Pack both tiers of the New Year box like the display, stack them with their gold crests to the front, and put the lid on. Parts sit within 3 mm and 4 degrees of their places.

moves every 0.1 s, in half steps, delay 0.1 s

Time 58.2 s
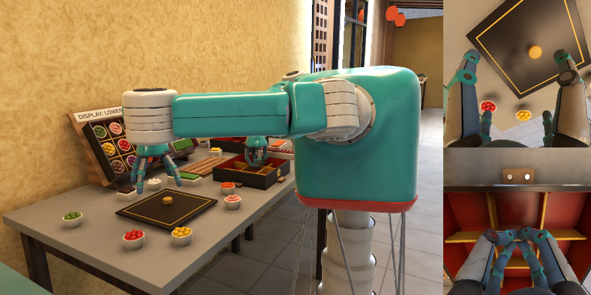C514 R529597548500600499520499402004t500492622i508500622m500509622r491500622e575523600 L450576460500600500537500593126t500573623i573500623m500427623r427500623e468522390

Ri487498492r513498492
Ri486498492r512498493
Ri486498491r513498492
Rt500508496i489499494m500491495r510499495
Rt500503498i496500498m500497498r503500498
Rt500499500i501500500m500501500r499500500
Rt500498500i502500500m500502500r498500500
Rt500497500i503500500m500503500r497500500
Rt500496500i504500500m500504500r496500500
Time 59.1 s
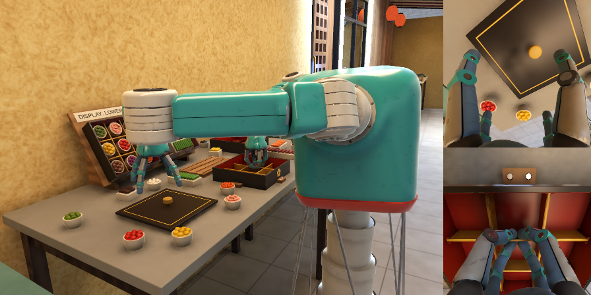C514 R529598548500600499520499402007t500490622i510500622m500511622r489500622e575524600 L450576460500600500537500593126t500573623i573500623m500427623r427500623e468522390

R502498498t500492500i508500500m500508500r493500500
Ri507500501m500507501r493500501
Rt500495501m500504501r496500501
Rr498500501
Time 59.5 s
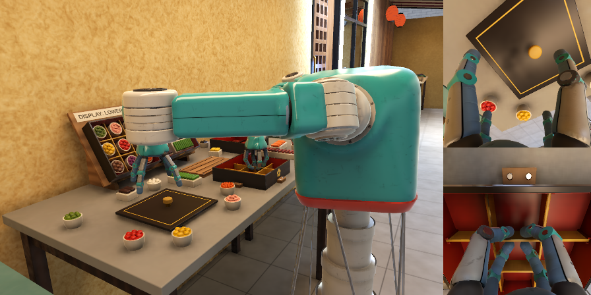C514 R529598548500600499520499402020t500483622i516500622m500517622r484500622e575524600 L450576460500600500537500593126t500573623i573500623m500427623r427500623e468522390

R502496500
R502488500
R502478498m500500501
R500474498
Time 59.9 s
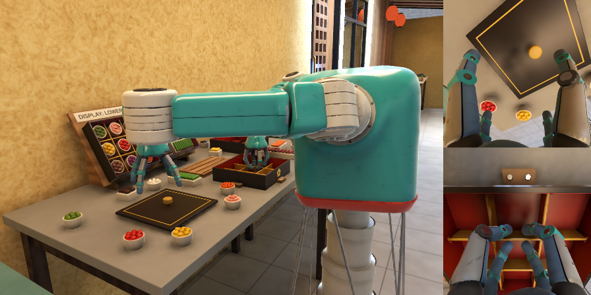C514 R529597548500600499520499402024t500481623i519500623m500518623r482500623e575523600 L450576460500600500537500593126t500573623i573500623m500427623r427500623e468522390

R500476498
R502484498
hold
hold
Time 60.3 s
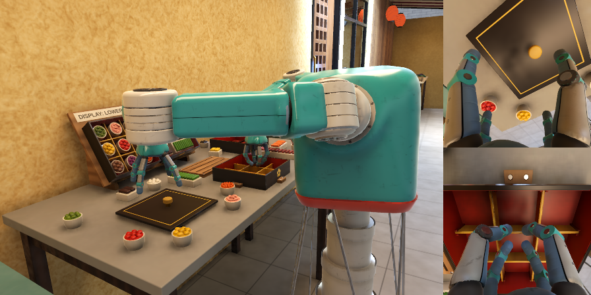C514 R529593548500600499520499402024t500481623i519500623m500519623r482500623e576521600 L450576460500600500537500593126t500573623i573500623m500427623r427500623e468522390

hold
R500484498t500492500i508500500m500508500r491500500
R499470494500498500500t500484500i517500500m500517500r483500500
R495462476500492500500t500477500i524500500m500524500r476500500
R492462460500486500500t500475500i527500500m500527500r474500500e464484488
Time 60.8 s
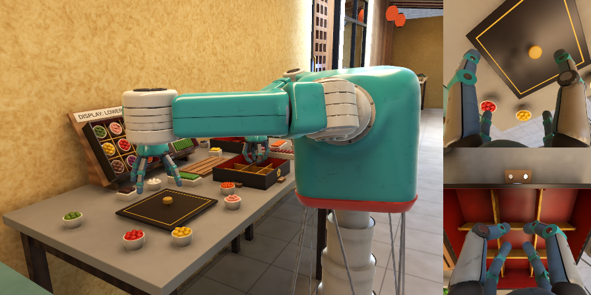C514 R529590548500600499520499402037t500474624i524500623m500524624r475500623e576519600 L450576460500600500537500593126t500573623i573500623m500427623r427500623e468522390

R490474457500484500500e462490488
R492490460500486500500e459502483
R489498447500480500500m500505499
R483498425500472500500
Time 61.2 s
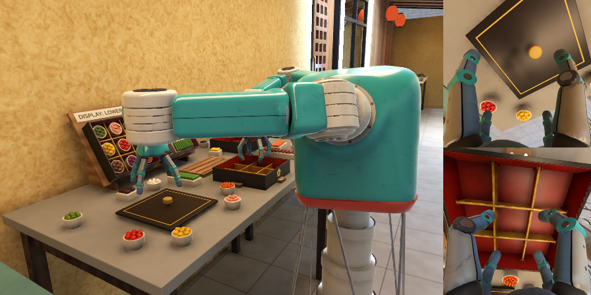C514 R527585539500600499531499405086t500450624i549500623m500549624r451500623e567518597 L450576460500600500537500593126t500573623i573500623m500427623r427500623e468522390

R474498399502464500500
R470498379502458500500r499500500
R469498371500454500500
R470496367500454500500
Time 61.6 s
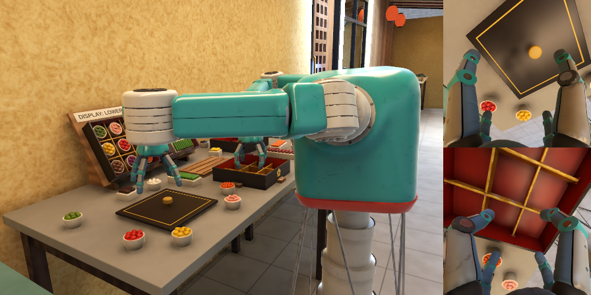C514 R521585518500600500555500416088t500449624i551500623m500551623r450500623e546522585 L450576460500600500537500593126t500573623i573500623m500427623r427500623e468522390

R470496367500452500500e412504382
R470498369500452500500e427498379
R469498371500454500500
R472500380500456500500
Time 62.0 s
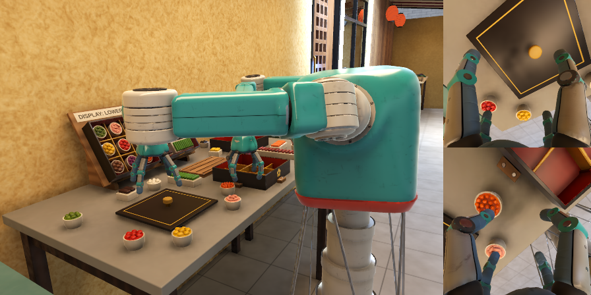C514 R513585489501600500581500442088t500449624i551500623m500551623r449500623e526523559 L450576460500600500537500593126t500573623i573500623m500427623r427500623e468522390

R479508402498464502500
R486518430498474502500
R492524462500486500500
R497526485
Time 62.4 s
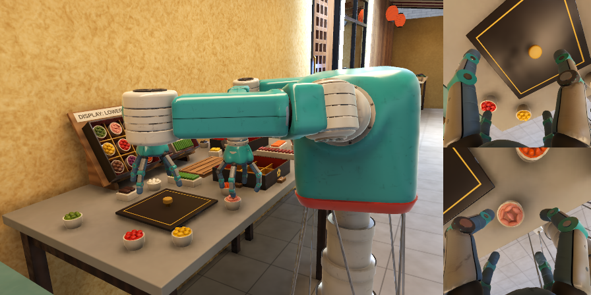C514 R508588468501600500594499466088t500449624i551500623m500551623r449500623e519525538 L450576460500600500537500593126t500573623i573500623m500427623r427500623e468522390

R501516496
hold
hold
R500510502
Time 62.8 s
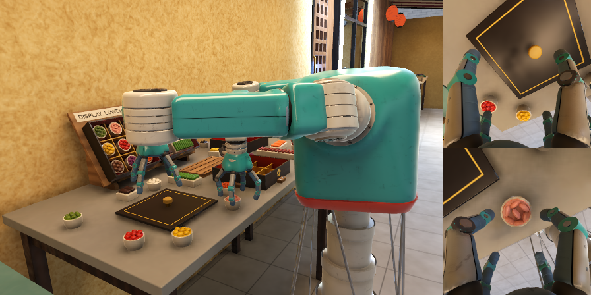C514 R507591466501600500595499468088t500449624i551500623m500551623r449500623e519527535 L450576460500600500537500593126t500573623i573500623m500427623r427500623e468522390

R500522502498500502500
R500526500
R500524500500500500500
R502514500
